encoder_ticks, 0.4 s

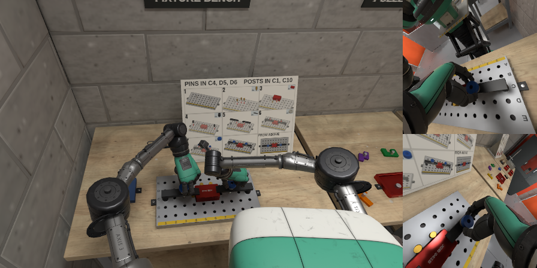R joints 102 10 -107 87 78 -105 146, 485 -39 95, 1 0 -100, 33 -95 1, 29, tips 12 23 124, 23 67 126, 6 67 125, -10 43 56, -22 42 51. L joints 93 27 -97 63 123 -103 -123, 482 140 94, 1 -1 -100, 94 34 1, 29, tips 15 -23 125, 24 -68 125, 6 -67 125, -10 -43 56, -22 -42 51. Torso joints 301. Base. Camera -23 166 888, 69 -11 -71, -11 -99 4
3205,2158,826,3032,2930,848,3704,29,12,23,124,23,67,126,6,67,125,-10,43,56,-22,42,51,3102,2360,941,2769,3449,878,647,29,15,-23,125,24,-68,125,6,-67,125,-10,-43,56,-22,-42,51,301,0,0,2048

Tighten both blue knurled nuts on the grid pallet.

3253,2258,786,3213,2795,1012,3459,35,12,20,124,24,71,126,6,70,125,-11,42,56,-21,41,52,3094,2493,955,2903,3496,1085,955,35,16,-20,125,24,-71,126,6,-70,125,-10,-42,56,-22,-41,52,302,0,0,2048
